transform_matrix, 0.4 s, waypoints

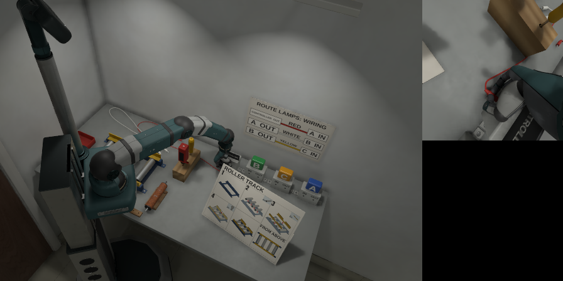R 642 222 30, 48 -36 -80, -64 48 -60, 0, tips 20 36 106, 19 56 108, 7 45 63. Base. Camera 170 -814 1473, 22 64 -73, 96 -26 7
matrix: -0.599 -0.641 0.480 0.642 -0.801 0.478 -0.361 0.222 0.002 -0.601 -0.799 0.030; gripper: 0.000; thumb: 0.020 0.036 0.106; index: 0.019 0.056 0.108; middle: 0.007 0.045 0.063
base: 0.000 0.000 0.000

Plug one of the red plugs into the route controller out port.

matrix: -0.577 -0.643 0.504 0.648 -0.817 0.465 -0.342 0.230 -0.014 -0.609 -0.793 0.031; thumb: 0.018 0.052 0.097; index: 0.023 0.038 0.096
